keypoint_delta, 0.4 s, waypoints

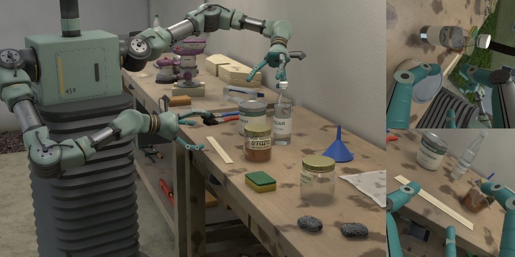R 7 572 1792, 88 23 41, 42 0 -91, 105, tips 0 -61 146, 52 30 146, -52 30 146. L 279 466 2000, -19 62 -77, 35 -68 -64, 80, tips 0 26 146, 23 -13 147, -79 -46 142. Camera 664, -1 30 95, 100 2 0

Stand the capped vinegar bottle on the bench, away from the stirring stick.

R500500500499500504503500496t500500500i501500500m499500500 L479481519501497498498503504t500501499i500500500m499500501
